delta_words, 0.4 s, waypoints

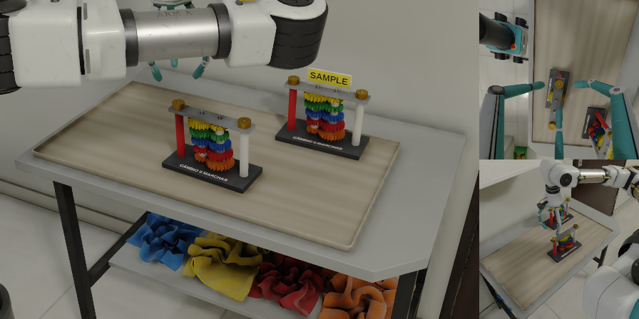R -126 516 1098, 0 100 -1, 76 0 65, 70, tips 0 -41 197, 36 21 197, -36 21 197. Base. Camera 739, 0 55 83, 100 0 0

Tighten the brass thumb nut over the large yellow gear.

done
